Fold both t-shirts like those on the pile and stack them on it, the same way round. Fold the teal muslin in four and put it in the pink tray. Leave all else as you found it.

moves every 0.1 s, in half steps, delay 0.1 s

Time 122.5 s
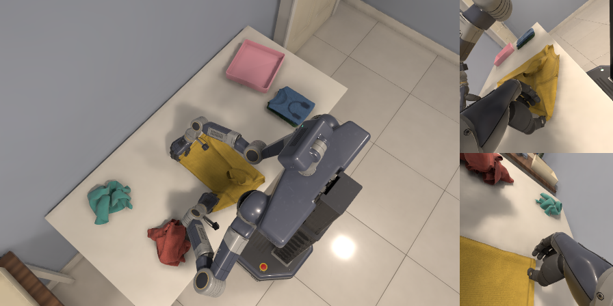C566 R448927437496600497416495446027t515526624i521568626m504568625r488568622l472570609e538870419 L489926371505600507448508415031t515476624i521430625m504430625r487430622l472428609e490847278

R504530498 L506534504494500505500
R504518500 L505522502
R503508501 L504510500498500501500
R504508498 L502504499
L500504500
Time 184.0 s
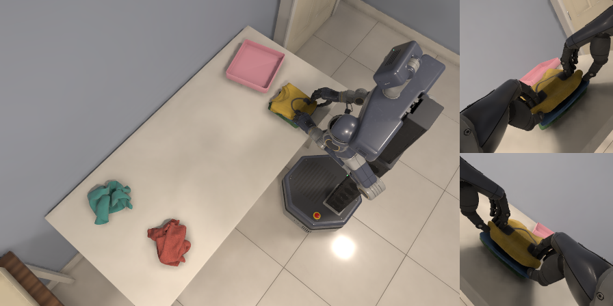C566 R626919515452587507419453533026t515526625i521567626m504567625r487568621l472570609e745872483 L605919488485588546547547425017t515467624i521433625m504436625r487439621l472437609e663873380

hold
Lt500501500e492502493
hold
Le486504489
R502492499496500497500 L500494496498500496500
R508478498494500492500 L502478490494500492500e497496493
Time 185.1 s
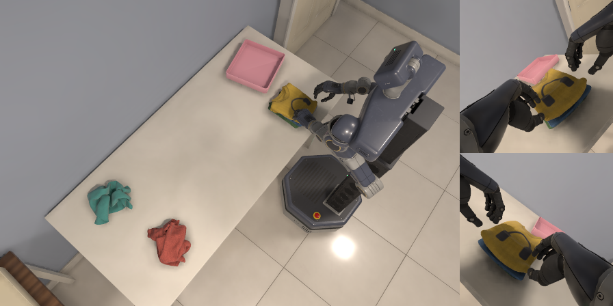C566 R629907517467595498412471538026t515526625i521567626m504567625r487568621l472570609e742875482 L603906485497594533552529420022t515471624i521433625m504434625r487435621l472433609e662875382

R471452541497506479500 L454452515481498493500
R465458542498504481500 L451462522483498493500
R461466543498504483500 L448468525483500493500
R459472540498504486500 L447474523485500496500
R468480531498502487500 L458480518488500499500
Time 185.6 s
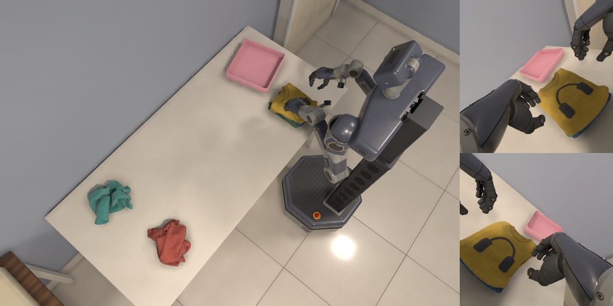C566 R621895529483599497411486543026t515526625i521567626m504567625r487568621l472570609e707898491 L590895490501599517555513417026t515474624i521432625m504433625r487432621l472431609e635898407

R481486520 L475486512493500499500
R493492508501500497500 L491492504
hold
R504500498500500500500
R502500499
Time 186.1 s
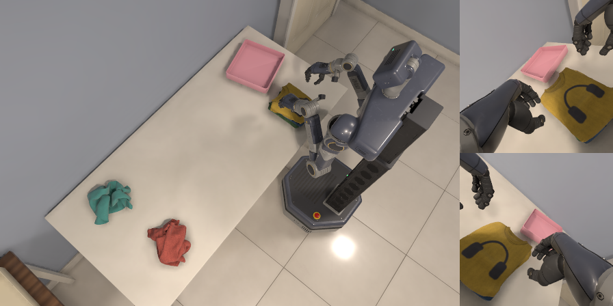C566 R617893533488599496411491544026t515526625i521567626m504567625r487568621l472570609e689901494 L585892492502599512555509417026t515474624i521432625m504433625r487432621l472431609e616901415

hold
B500503500
B500509500
B500514500
B500519500
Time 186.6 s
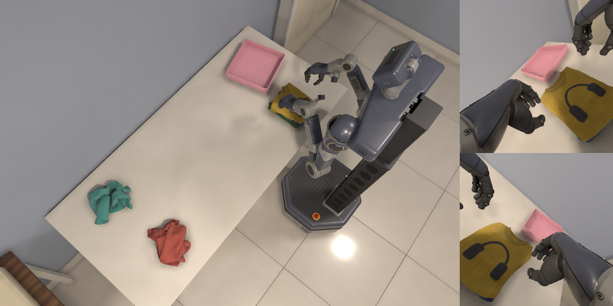C566 R616893531488599496411491544026t515526625i521567626m504567625r487568621l472570609e687901493 L584893491502599512555509417026t515474624i521432625m504433625r487432621l472431609e615901414

B500524500
B500529500
B500534500
B500539500
B500543501
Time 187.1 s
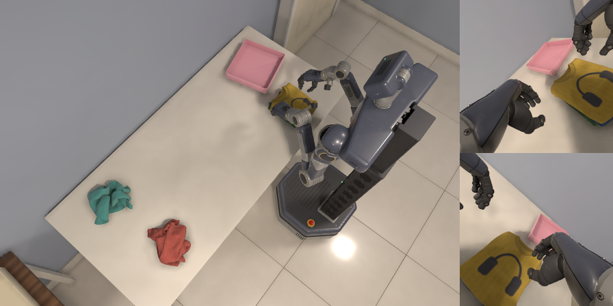C566 R605893519488599496411491544026t515526625i521567626m504567625r487568621l472570609e678901482 L573893479502599512555509417026t515474624i521432625m504433625r487432621l472431609e605901403

B500547501
B500550500
B500554500
B500558500
B500561500
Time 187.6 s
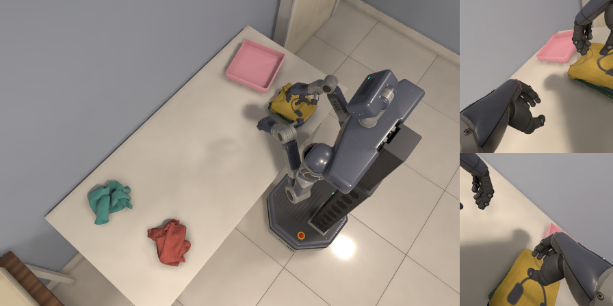C566 R587893498488599496410491544026t515526625i521567626m504567625r487568621l472570609e661901462 L555893458502599512555509417026t515474624i521432625m504433625r487432621l472431609e588901383

B500564500
B500566501
B500568501
B500570501
B500571500
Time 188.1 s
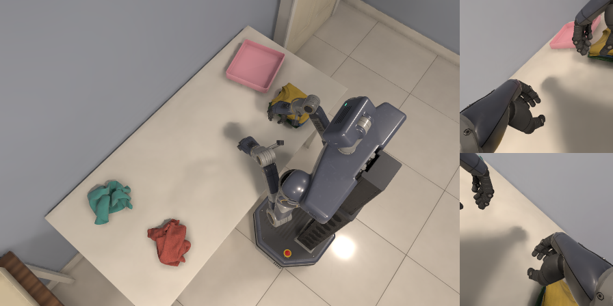C566 R563893471488599496410491544026t515526625i521567626m504567625r487568621l472570609e637901435 L531893430502599512555509417026t515474624i521432625m504433625r487432621l472431609e565901356

B500572500
B500573500
B500573501
B500572501
B500572500
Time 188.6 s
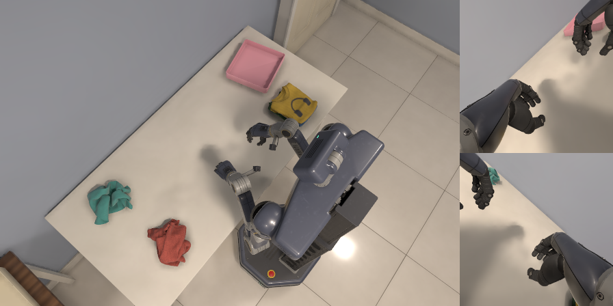C566 R536893440488599496410491543026t515526625i521567626m504567625r487568621l472570609e611901405 L504893400502599512556509417026t515474624i521432625m504433625r487432621l472431609e538901325

B500571500
B500570500
B500568501
B500566501
B500564500
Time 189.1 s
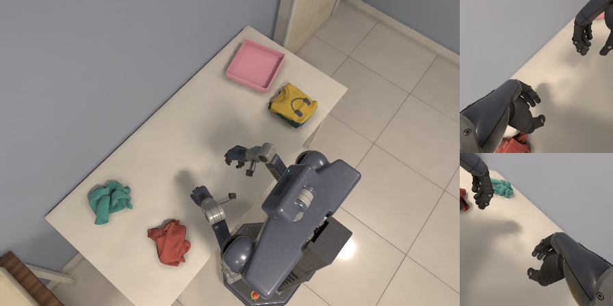C566 R510893410488599496410491543026t515526625i521567626m504567625r487568621l472570609e585901376 L479893370502599512556509417026t515474624i521432625m504433625r487432621l472431609e513901296

B500561500
B500558500
B500555500
B500551500
B500547501
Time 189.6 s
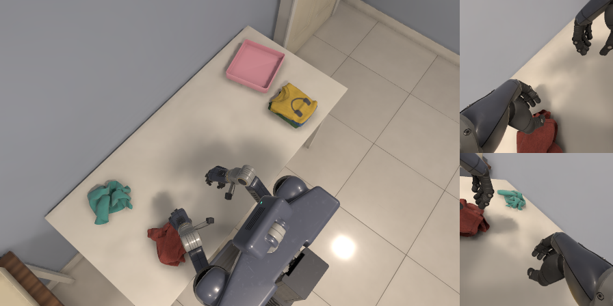C566 R489893386488599496410491543026t515526625i521567626m504567625r487568621l472570609e563901350 L458893345502599512556509417026t515474624i521432625m504433625r487432621l472431609e491901270

B500543501
B500539500
B500534500
B500529500
B500524500
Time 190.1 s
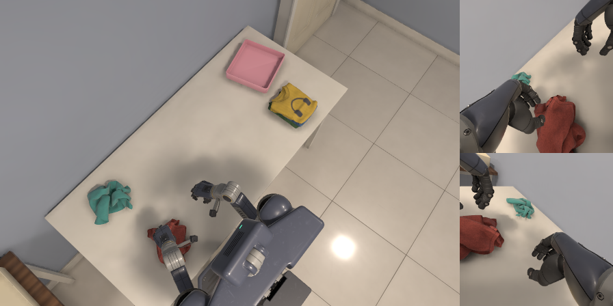C566 R475893369488599496410491543026t515526625i521567626m504567625r487568621l472570609e548901333 L443893329502599512556509418026t515474624i521432625m504433625r487432621l472431609e476901253

B500519500
B500514500
B500509500
hold
hold
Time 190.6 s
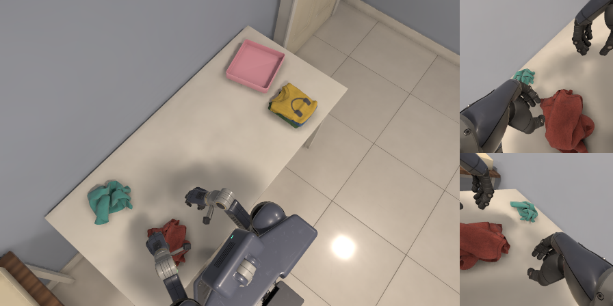C566 R469893363488599496410491543026t515526625i521567626m504567625r487568621l472570609e542901326 L438893322502599512556509418026t515474624i521432625m504433625r487432621l472431609e470901245

hold
R497508488501494502500t500493500i500507500m500507500r500507500l500507500 L497498495501502502500t500509500i500492500m500491500r500492500l500491500
R485518474503490501500t500490500i500511500m500511500r500510500l500511500 L489498486501506502500t500517500i500483500m500484500r500484500l500482500
R479528461504484500500m500509500l500509500 L482496476502510504500t500516500i500484500m500484500r500484500l501486500
R474536455507480501500 L478496473502512504500
